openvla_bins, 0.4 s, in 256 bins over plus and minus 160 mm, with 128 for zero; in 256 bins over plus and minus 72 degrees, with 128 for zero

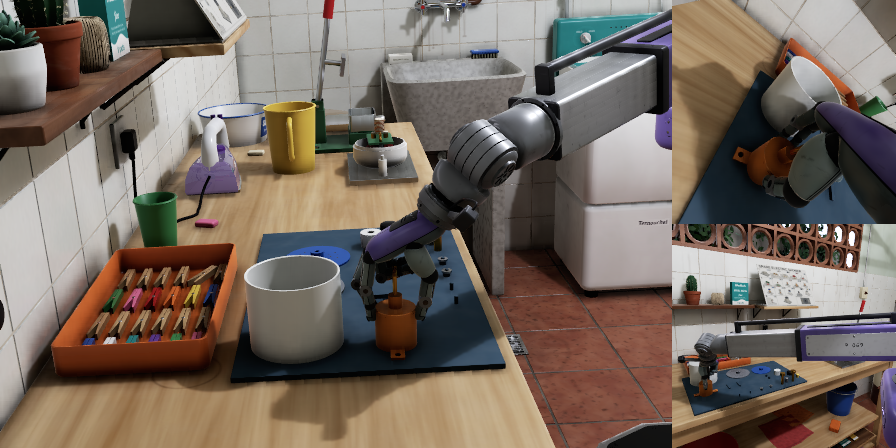R 76 110 1094, 6 94 32, -98 -1 21, 44, tips 15 16 122, 24 76 123, 4 76 123, -8 29 68, -17 30 59. Base. Camera 513, -6 -95 -32

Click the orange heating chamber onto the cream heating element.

125 96 156 128 128 128 82 128 128 128 128 128 128 128 128 128 128 128 126 128 129 127 128 128 128
